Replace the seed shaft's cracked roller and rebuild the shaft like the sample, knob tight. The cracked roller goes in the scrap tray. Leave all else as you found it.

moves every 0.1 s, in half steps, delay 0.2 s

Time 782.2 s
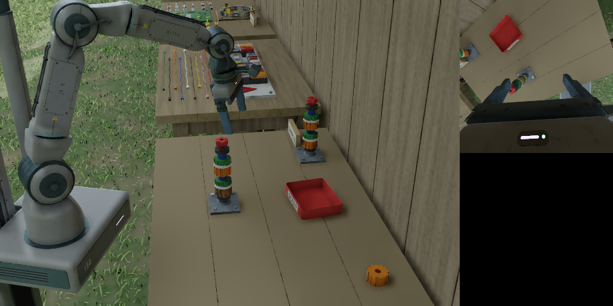C528 R497661604514599509465513407110e412579565

R464572623494510515500e531544584
R462564605494510511500e520542576
R463556587493508509500e512538565
R466546568495506507500e506532554
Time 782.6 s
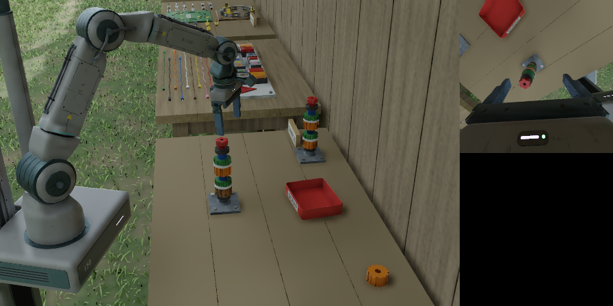C528 R491676630503600504457505410110e419588583

R473534549497504505500
R484520529498502502500
R492508511
R498502502500500500500
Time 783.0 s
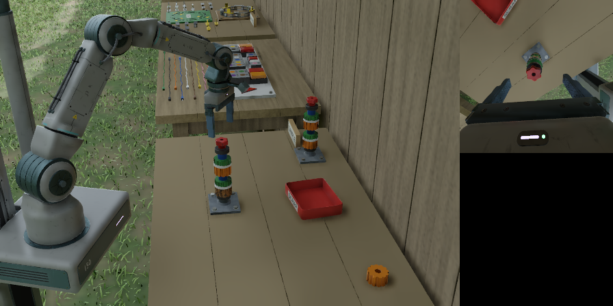C528 R485684641500600500454500411110e420593591

hold
hold
R502504500500518500460
R502510500500538500460
R502518502500562500470
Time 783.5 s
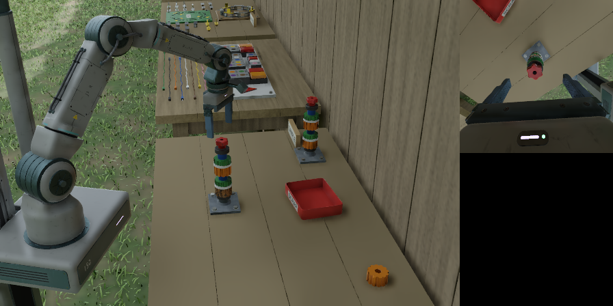C528 R485684641500600500454500411109e419594592

R502522502500580500500
R504526501500592500500
R504528501500592500500
R502532500502578500500
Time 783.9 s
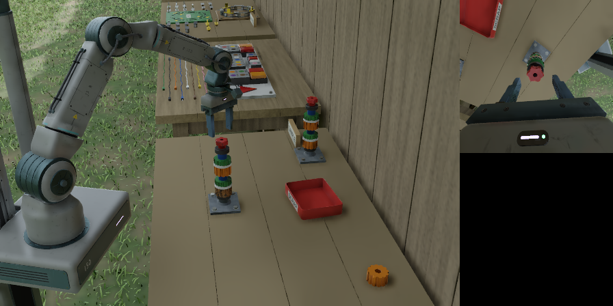C528 R486688641500600500419500442066e418596596

R500538500502558500500
R500538500500532500500
R500534500
R502520500
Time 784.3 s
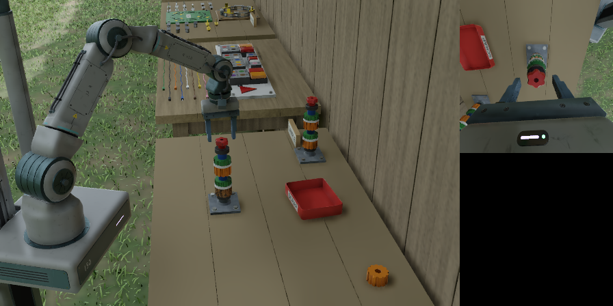C528 R486694642500600500401500488066e418599600

hold
hold
hold
hold
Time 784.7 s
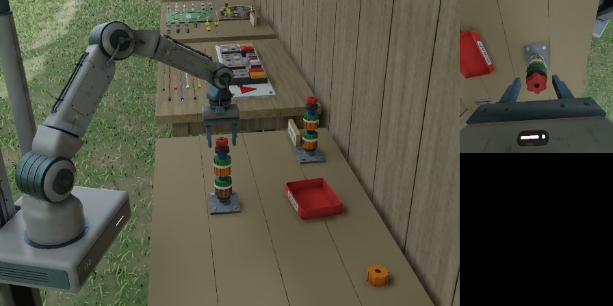C528 R486698642500600500401500489066e419600601

R500500498500500500460
R500500498500500500460
R500500500500500500460
R500500500500500500490
R500500500500476500490
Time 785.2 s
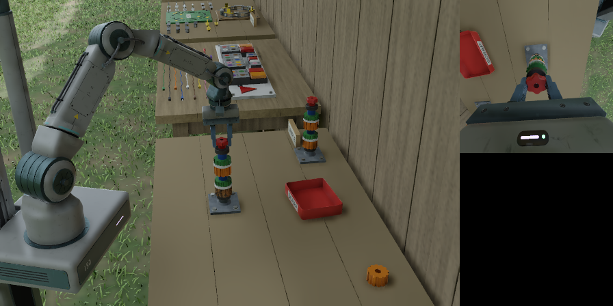C528 R486698642500600500401500489037e419600601

R500500500500434500490
R500500500500400500500
R500500500500386500500
R500498500500384500500
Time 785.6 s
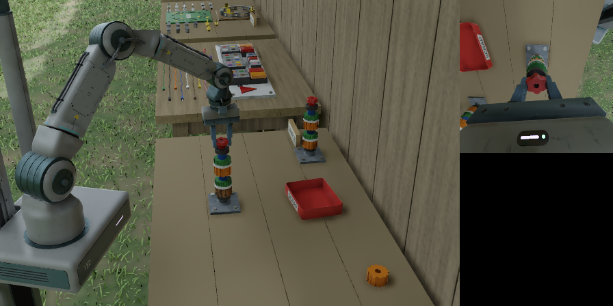C528 R486698642500600500407500462037e421599598

R500498500500384498500
R500498500500386498500
R500498498500386498500
R498498498500386498500
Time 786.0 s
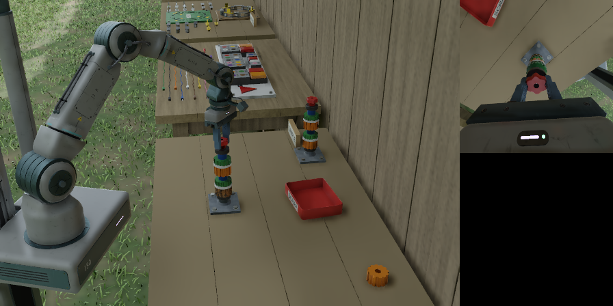C528 R486698642500600500463500407037e426598593

R498498498500386498500e515498481
R498498498500386498500
R498498498500386498500
R500498498500386498500
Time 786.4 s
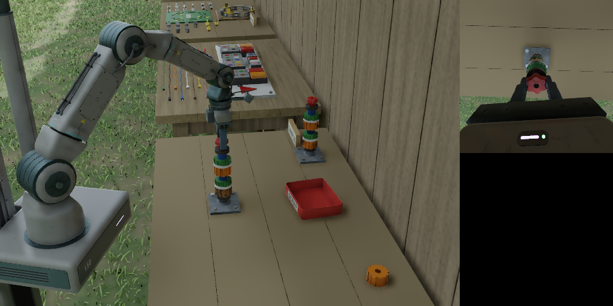C528 R486698642499600500540500409037e429598589

R500498498502386498500
R500498498502386498500
R500498498502386498500
R500498498502386498500
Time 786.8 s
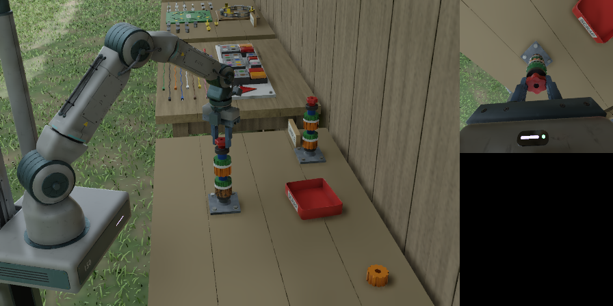C528 R486698642499600500594501465037e434599584

R500498498502384498500
R500498498502384498500
R500498498502386498500
R500498498504386497500
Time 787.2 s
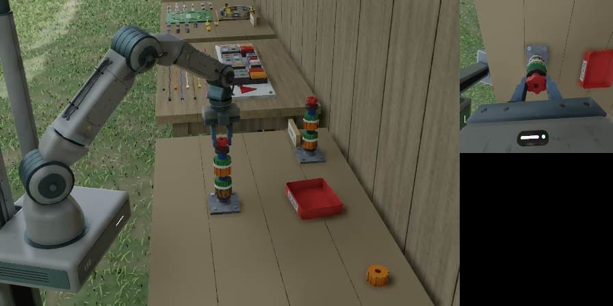C528 R486698642499600499590502543037e439600579

R500496498504386497500
R500496498504386497500
R500496498504386497500e517506477
R500496498504410497500
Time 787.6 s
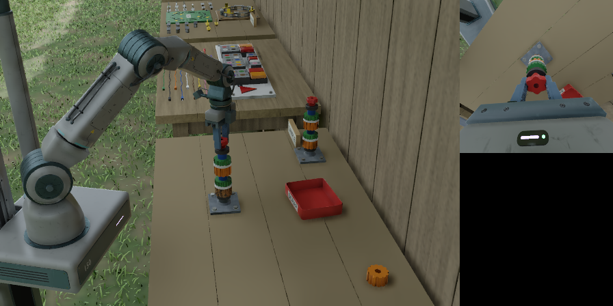C528 R486698642499600499532502595037e444602575

R500496498504452497500
hold
hold
R500496498502500500517
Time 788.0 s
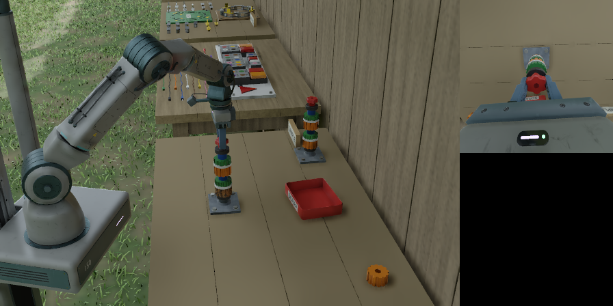C528 R486698642500600499482501598037e446603573

hold
R500498500
R500502500502502500500
R500502500502508500500
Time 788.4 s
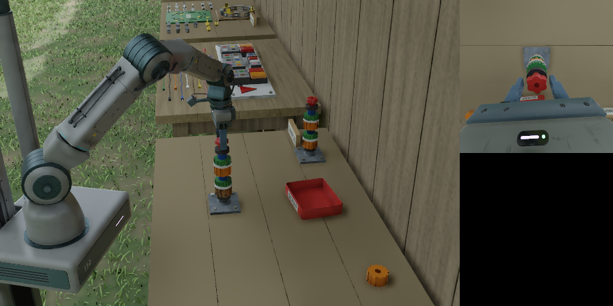C528 R486697641500600499481501598054e446603572

R500500500500546500500
R500500500500586502500
R498500502500610502500
R500500498500616502500
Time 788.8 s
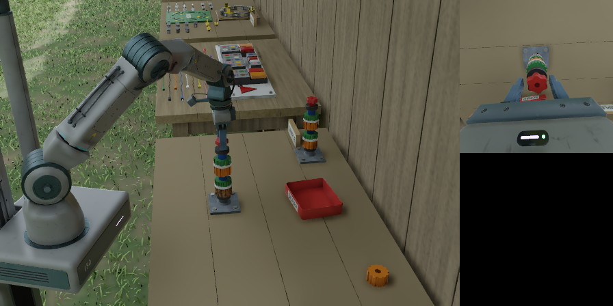C528 R486698641500600500501500600054e444602574

R500498498500616500500
R500500500500614500500
R498500502500614502500
R500500500500616502500
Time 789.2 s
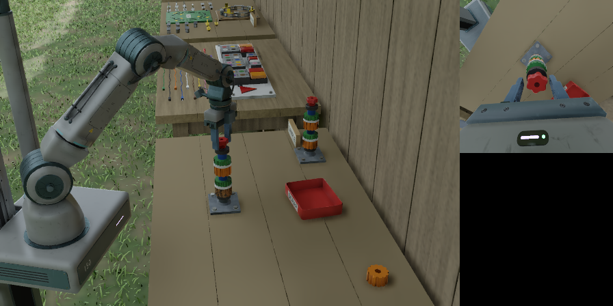C528 R486698642500600500573500569054e439600578

R500500498500616502500
R500500498500614502500
R500500500500614502500
R500500500500616500500
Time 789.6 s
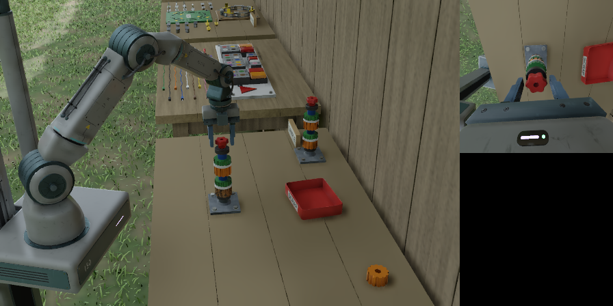C528 R486698642500600500600500495054e434598583

R500500500500616500500
R500500500500614502500
R502500498500614502500
R500500498500616502500
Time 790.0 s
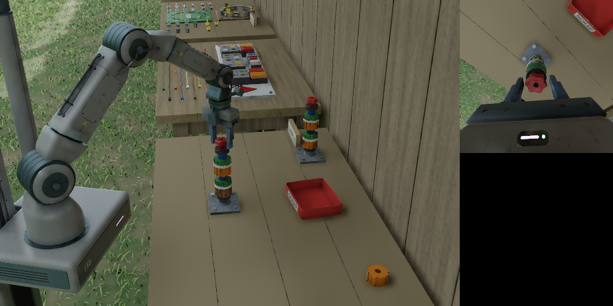C528 R486698642500600500566500425054e430598587

R498500500500616502500
R500500500500614502500
R502500500500614500500
R500500500500616500500e472504531
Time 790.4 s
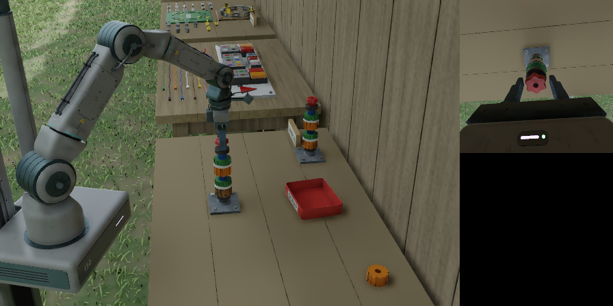C528 R486698642500600500491500400054e426598592

R498500500500616500500
R500500498500614502500
R502500498500614502500
R500500498500616500500
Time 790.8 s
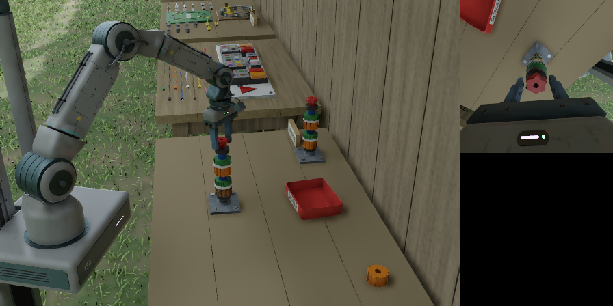C528 R486698642500600500422500437054e421599598

R498500500500616500500
R498500500500608500500
R502500500500570500500
R502500500500528500500
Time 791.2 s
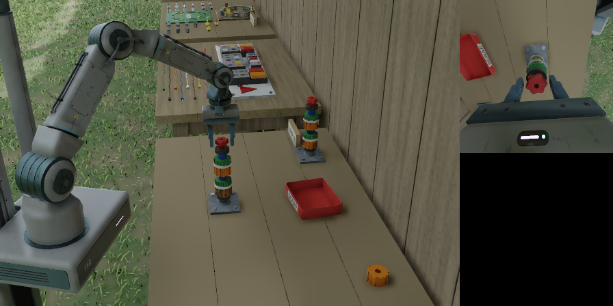C528 R486698642500600500401500513054e417601603

hold
hold
hold
R500500500500500500460
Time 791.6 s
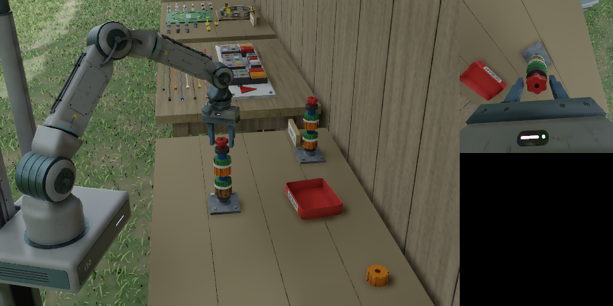C528 R486698642500600500406500533054e416601604

R500500500500500500460
R500500498500500500460
hold
R500500498500492500500
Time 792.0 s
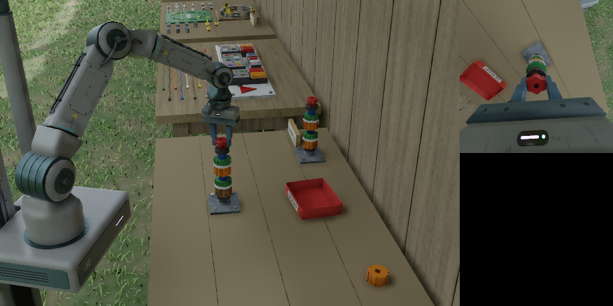C528 R486698642500600500406500533037e416601604

R500500498500456500500
R500500500500414500500
R500500500500390498500
R500498500500384498500
R500498500500384498500
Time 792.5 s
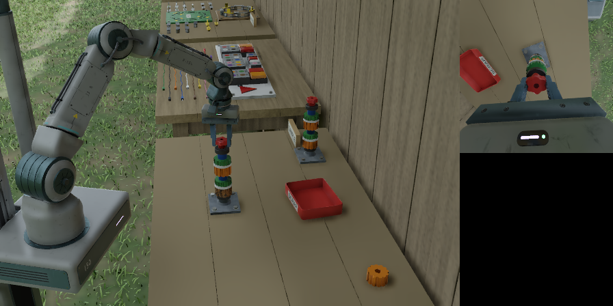C528 R486698642500600500400500495037e419600600

R500498498500384498500
R500498498500386498500
R500498498502386498500e515494479
R500498498502384498500
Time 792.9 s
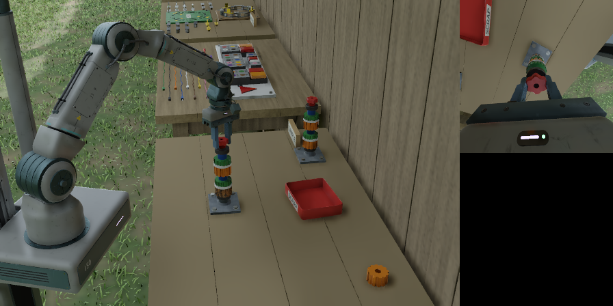C528 R486698642500600500435499424037e424599595

R500498498502384498500
R498498498502384498500
R498498498502386498500
R498498498502386498500
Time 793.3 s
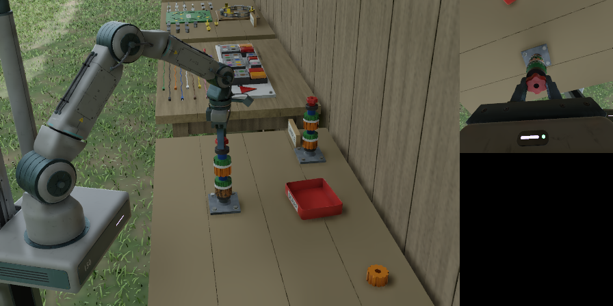C528 R486698642499600500509500400037e427598591

R498498498502384498500
R498498498502384498500
R498498498502384498500
R500498498502384498500
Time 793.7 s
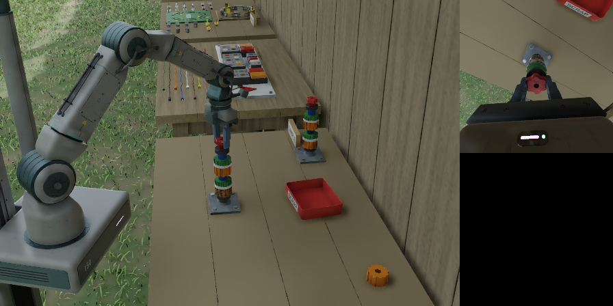C528 R486698642500600500578500437037e432598586

R500498498502384498500
R500498498502386498500
R500498498502386498500
R500498498502384498500
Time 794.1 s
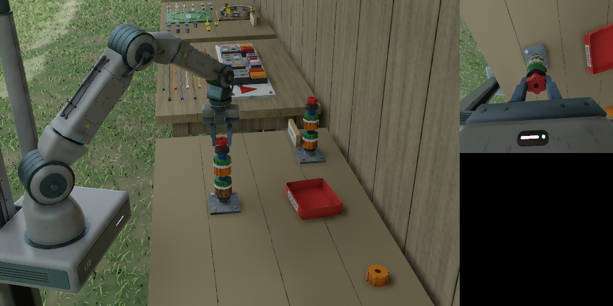C528 R486698642499600500599501513037e437599581

R500498498502384498500
R500498498502384498500
R500498498502386498500
R500498498502386498500e517506479
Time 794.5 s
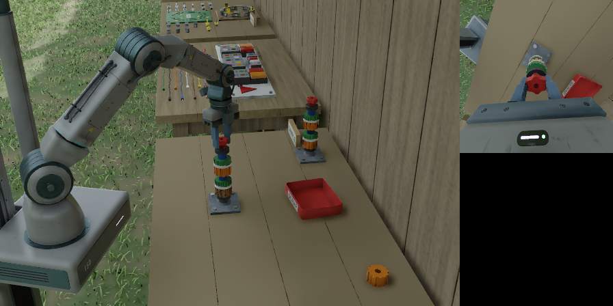C528 R486698642499600499559501581037e442601576

R500498498504392497500
R500498498504428497500
hold
hold
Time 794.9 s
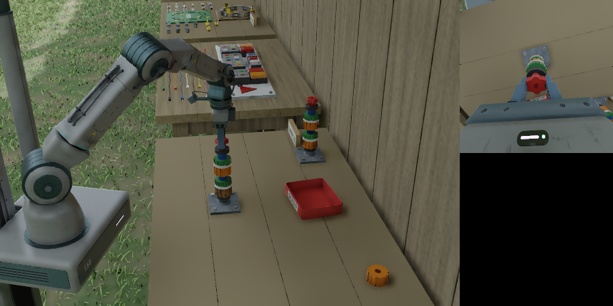C528 R486698642499600499487501599037e446603573

hold
R500498500502500500517
hold
hold
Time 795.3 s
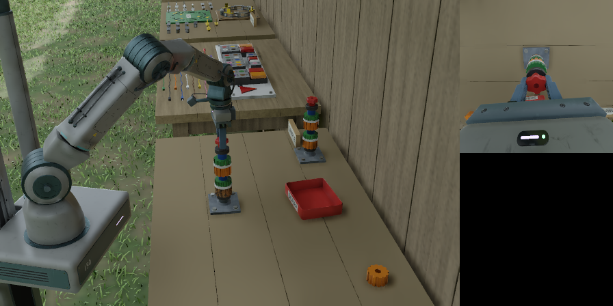C528 R486698642499600499481501598038e446603573

hold
R500500500502526500500
R500500500500568500500
R500500500500600500500
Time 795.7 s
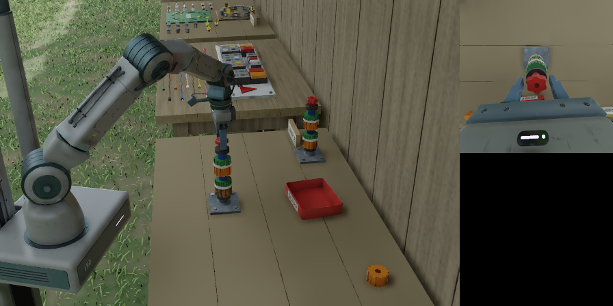C528 R486698642500600500487500599054e445603572

R498500500500614502500
R500500498500616502500
R500498498500616502500
R500500500500614500500
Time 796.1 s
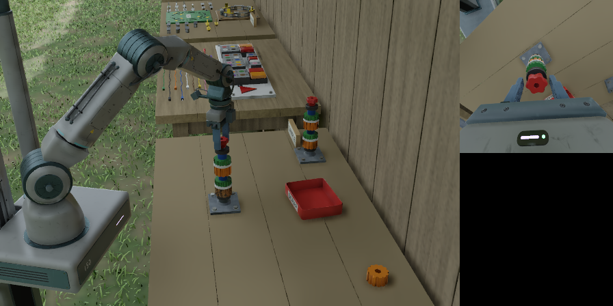C528 R486697642500600500558500582054e441600577

R500500500500614500500
R500500500500614502500
R500500500500616502500
R500500500500616502500
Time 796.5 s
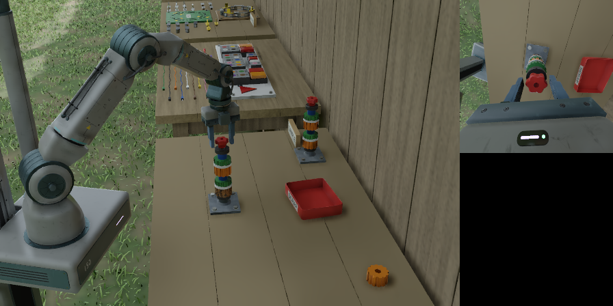C528 R486697642500600500599500516054e436599581

R500500500500616502500
R500498498500614502500
R500498500500614500500
R498500500500614500500
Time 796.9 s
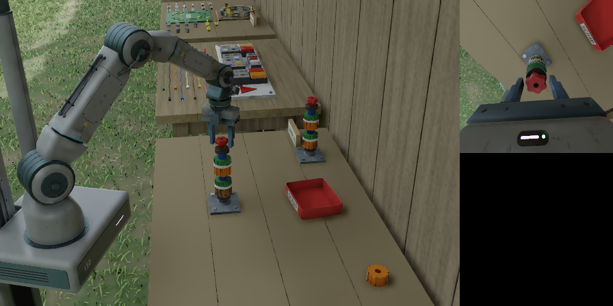C528 R486698642500600500579501439054e432598586

R498500500500616502500
R500500498500616502500
R502500498500614502500
R500500500500614500500
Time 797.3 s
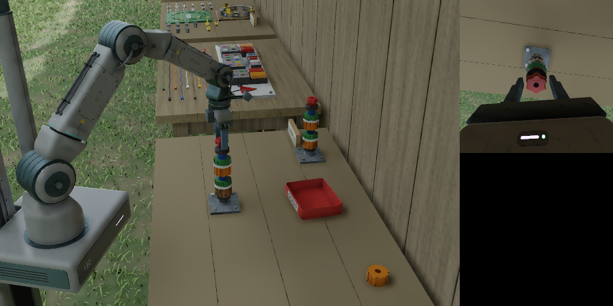C528 R486697642500600500511500401054e427598590

R500500500500616500500e474504530
R500500500500616500500
R500500498500614502500
R500500498502614502500
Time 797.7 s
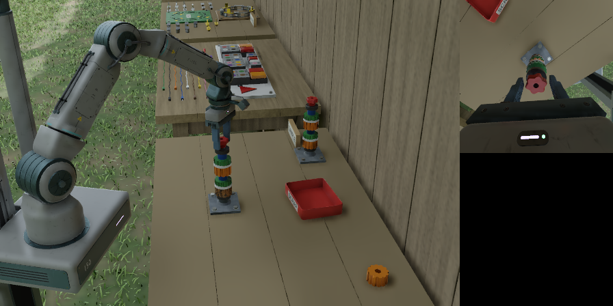C528 R486697642500600500436500423054e422598596

R500500498502616500500
R498500500500616500500
R500500500500614502500
R502500500500590502500
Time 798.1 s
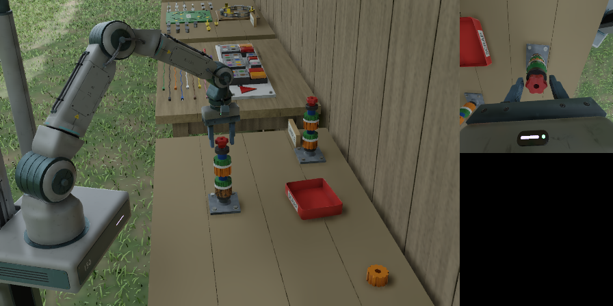C528 R486697642500600500400500493054e418600601

R500500500500548500500
R500500500
hold
hold
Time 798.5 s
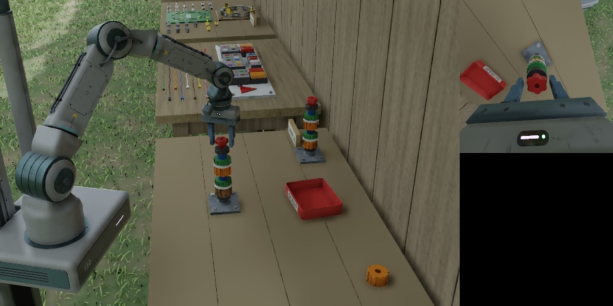C528 R486697642500600500406500534054e416601603

hold
hold
R500500498500500500460
R500500498500500500460
R500500500500500500460
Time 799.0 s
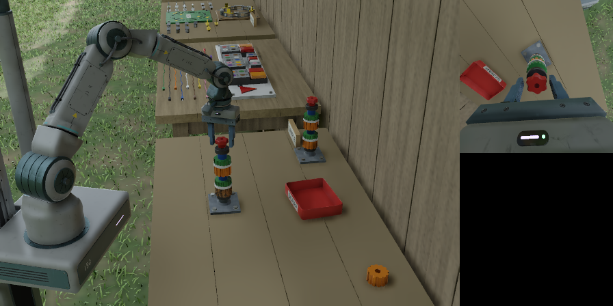C528 R486697642500600500406500533046e416601603

R502500500500500500490
R500500500500476500490
R500500500500434498490
R500500500500400498500
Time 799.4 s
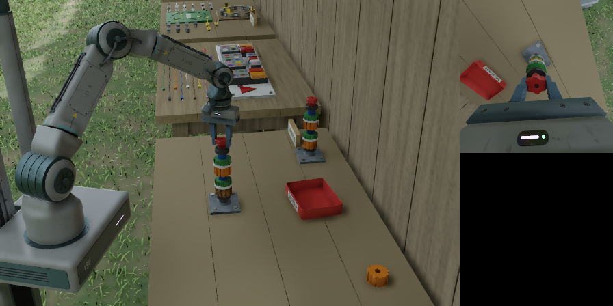C528 R486697642500600500404500529037e417601603

R500500500500386498500
R500498500500384498500
R500498500500384498500e515494479
R500498500500384498500
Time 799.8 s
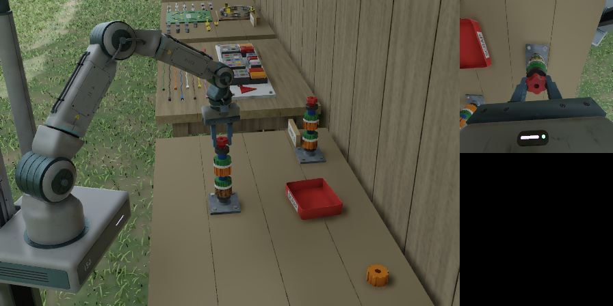C528 R486697642499600500410500456037e421599598

R498498498500384498500
R498498498500386498500
R498498498502386498500
R498498498502384498500
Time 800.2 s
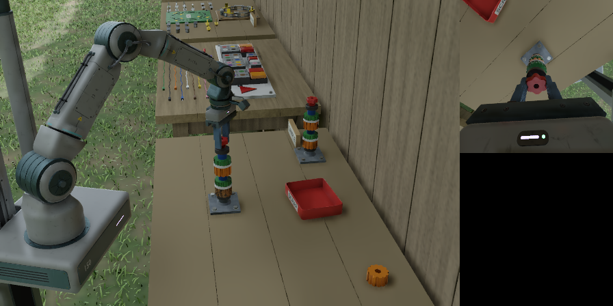C528 R486697642499600500469499405037e425598594

R498498498502384498500
R498498498502384498500
R498498498502384498500
R497498496502384498500
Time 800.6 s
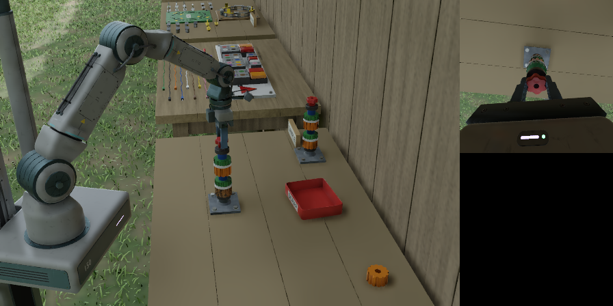C528 R486697642499600500547500412037e429598589

R497498496502386498500
R497498496502386498500
R497498496502384498500
R497498496500384498500
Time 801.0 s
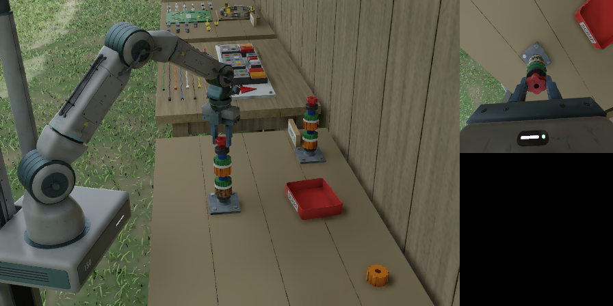C528 R486697642500600500596500473037e434598584

R497498496500384498500
R499498496502386498500e517504479
R499498496502386498500
R499498496502384498500
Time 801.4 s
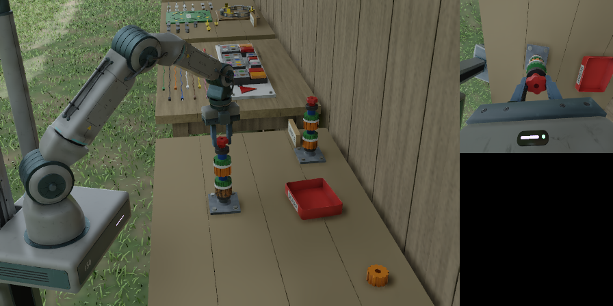C528 R486697642499600500586501551037e439600579

R500498498502384498500
R500498498502384498500
R500498498502386498500
R500498498502410498500
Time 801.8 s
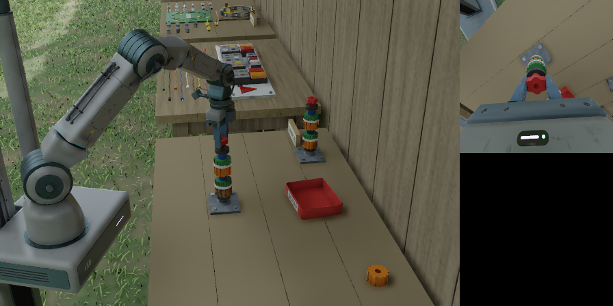C528 R486697642499600499523501597037e443602575

R500498498502452498500
hold
hold
R500498500502500498517
